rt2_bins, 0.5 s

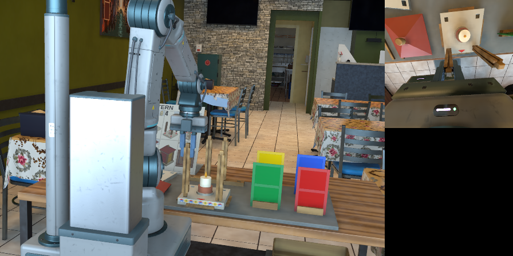R 352 -71 179, 0 0 -100, -2 -100 0, 20. Base. Camera -994 -339 504, 97 18 -17, 20 -98 5

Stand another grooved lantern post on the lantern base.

0 128 128 118 128 128 128 228 128 128 128
